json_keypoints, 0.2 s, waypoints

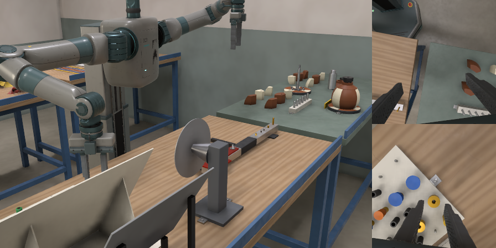R 227 -686 72, 0 0 -100, 94 34 0, 41. L 447 375 370, 0 0 -100, 0 100 0, 128. Base. Camera 830 -1605 648, -30 89 -33, 95 31 -1
{"right": {"points": [227.7, -685.9, 191.5, 198.4, -696.6, 71.6, 256.0, -675.6, 71.4]}, "left": {"points": [446.8, 375.1, 490.4, 446.6, 449.3, 370.5, 446.6, 301.3, 370.4]}, "base": [0.0, 0.0, 0.000]}

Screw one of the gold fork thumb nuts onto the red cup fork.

{"right": {"points": [227.3, -685.5, 179.0, 198.1, -696.3, 59.2, 255.6, -675.3, 58.9]}, "left": {"points": [447.0, 375.0, 490.4, 446.8, 449.0, 370.4, 446.8, 301.0, 370.4]}, "base": [0.0, -0.1, 0.000]}
